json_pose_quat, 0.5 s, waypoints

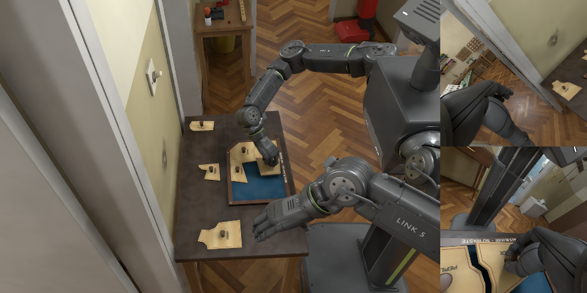R 400 -119 849, 0 0 -100, -75 66 0, 8, tips 13 28 105, 20 48 106, 6 49 106, -8 34 54, -17 33 49. L 414 339 1175, 0 0 -100, -100 0 0, 81, tips 13 10 103, 18 -89 104, 3 -90 105, -11 -90 102, -24 -88 86. Base. Camera 484 696 1806, 8 -68 -73, -100 -5 -6
{"right": {"position": [0.400, -0.119, 0.849], "rotation": [0.002, -0.412, 0.911, 0.000], "gripper": 0.008, "thumb": [0.013, 0.028, 0.105], "index": [0.020, 0.048, 0.106], "middle": [0.006, 0.049, 0.106], "ring": [-0.008, 0.034, 0.054], "little": [-0.017, 0.033, 0.049]}, "left": {"position": [0.414, 0.339, 1.175], "rotation": [0.001, 0.707, -0.707, -0.001], "gripper": 0.081, "thumb": [0.013, 0.010, 0.103], "index": [0.018, -0.089, 0.104], "middle": [0.003, -0.090, 0.105], "ring": [-0.011, -0.090, 0.102], "little": [-0.024, -0.088, 0.086]}, "base": [0.000, 0.000, 0.000]}

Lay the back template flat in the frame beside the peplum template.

{"right": {"position": [0.395, -0.118, 0.841], "rotation": [0.008, -0.441, 0.898, 0.000], "gripper": 0.000, "thumb": [0.013, 0.031, 0.104], "index": [0.020, 0.046, 0.105], "middle": [0.006, 0.047, 0.105], "little": [-0.018, 0.033, 0.049]}, "left": {"rotation": [0.001, 0.707, -0.707, 0.000]}}
